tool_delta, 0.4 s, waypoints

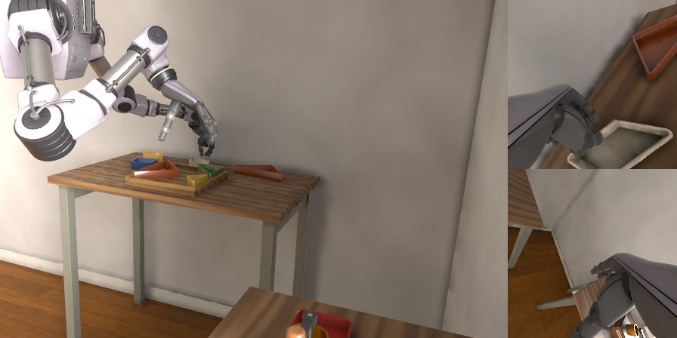R -157 187 1081, -1 97 -24, 99 5 16, 96, tips 15 -12 123, 26 105 124, 5 106 125, -16 106 122, -40 102 103. L -210 422 2047, -8 99 -7, -72 -11 -68, 16, tips 15 -31 124, 22 -63 125, 5 -61 125, -11 -40 66, -27 -37 59. Base. Camera 489, 1 23 97, 100 -5 0

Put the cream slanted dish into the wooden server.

R500500500 L500497528500500500486t500493500i500508500m500508500r500500500l500500500 B500500500
